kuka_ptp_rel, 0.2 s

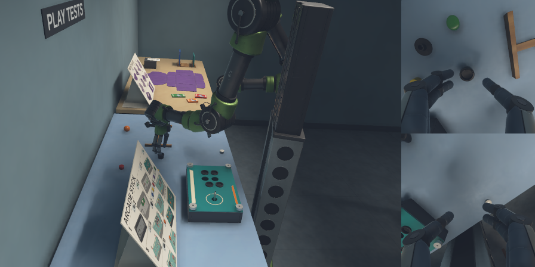R joints -2 -47 129 40 -70 102, 192 -149 143, 0 1 -100, -34 -94 0, 52, tips 0 -35 145, 12 34 147, -12 34 147. L joints -31 7 74 40 -70 101, 426 -65 55, 0 0 -100, -17 -99 0, 52, tips 0 35 145, 12 -34 147, -12 -34 146. Torso joints 844. Base. Camera 79 1187 820, 11 -88 -46, -98 -17 8

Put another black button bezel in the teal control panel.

R: PTP_REL {A1 -0.34, A2 0.00, A3 0.02, A4 -0.08, A5 0.20, A6 0.29}
R: GRIP(52.7)
L: PTP_REL {A1 0.06, A2 -0.04, A3 0.05, A4 0.03, A5 -0.03, A6 -0.05}
L: GRIP(52.4)
